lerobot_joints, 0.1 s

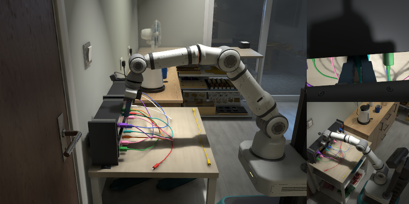R joints -6 33 64 -2 70 9, 733 59 154, 24 -1 -97, -4 -100 0, 11. Torso joints 275. Base. Camera 637 1154 624, -2 -93 -36, -100 2 -1
{"j1.pos": -5.7, "j2.pos": 33.4, "j3.pos": 63.5, "j4.pos": -2.2, "j5.pos": 69.5, "j6.pos": 8.6, "grip.pos": 10, "t1.pos": 274.6, "forward.pos": 0.0, "left.pos": 0.0, "turn_left.pos": 0.0}

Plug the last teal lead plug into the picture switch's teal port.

{"j1.pos": -5.7, "j2.pos": 32.9, "j3.pos": 64.4, "j4.pos": -2.3, "j5.pos": 68.5, "j6.pos": 8.6, "grip.pos": 0, "t1.pos": 274.5, "forward.pos": 0.0, "left.pos": 0.0, "turn_left.pos": 0.0}
